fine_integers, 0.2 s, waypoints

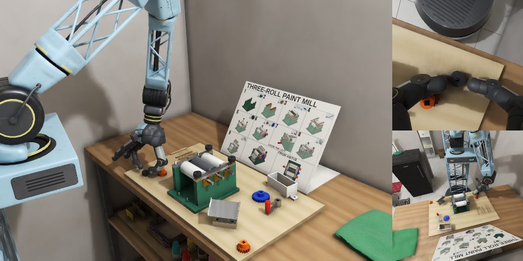R 426 212 39, -27 -7 -96, -47 88 7, 27, tips 0 -27 158, 30 124 157, 0 24 160, -30 124 158. Base. Camera 84 -971 720, 39 83 -41, 89 -45 -6
42639,21187,3925,7140,-27661,-53,2750,0,-2659,15833,3034,12446,15691,0,2420,16028,-3034,12351,15813,0,0,0

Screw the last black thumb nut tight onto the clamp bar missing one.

42649,21199,3409,7152,-27679,-53,2721,0,-2692,15839,3034,12450,15686,0,2459,16016,-3034,12494,15716,-5,1,-1
